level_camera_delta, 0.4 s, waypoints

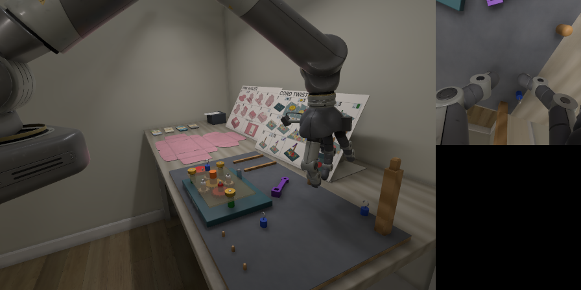R 242 272 514, 3 100 -5, 73 1 68, 27, tips 0 -26 176, 30 125 157, 0 24 178, -30 125 156. Base. Camera 374, -2 32 95, 100 8 0

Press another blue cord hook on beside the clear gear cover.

R593520454498518498501t500500500i500499501m500500500r500499501 B500500500
